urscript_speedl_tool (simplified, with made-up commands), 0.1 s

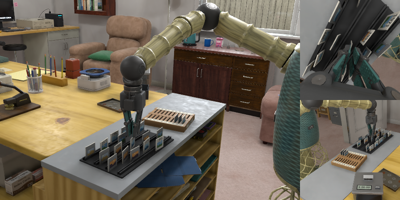R -49 467 1019, 1 100 0, 96 -1 -28, 10. Camera 550, 1 32 95, 100 -3 0

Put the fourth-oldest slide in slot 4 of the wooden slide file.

speedl(in_tool([-0.005, -0.004, 0.010, 0.00, 0.00, 0.00]), a=5)
rq_move(232)
